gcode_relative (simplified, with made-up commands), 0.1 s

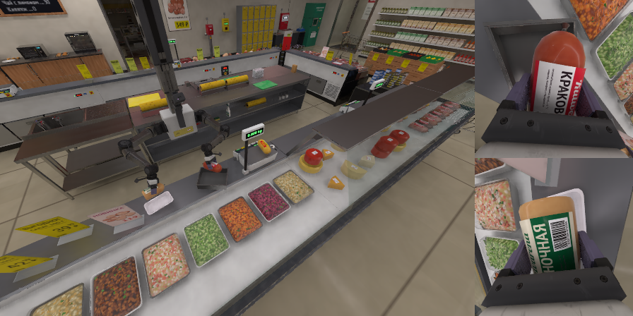R 641 -454 171, 34 -34 -88, -94 -15 -31, 77. L 666 57 179, 48 0 -88, 55 -77 31, 73. Base. Camera 1617 -274 1257, -60 37 -71, 53 85 0

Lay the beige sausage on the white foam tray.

T1 G91 G1 X5.5 Y-3.1 Z-15.5 A0.0 B0.0 C0.0 S67.9
T2 G91 G1 X4.7 Y-5.3 Z-19.1 A0.0 B0.0 C0.0 S64.3
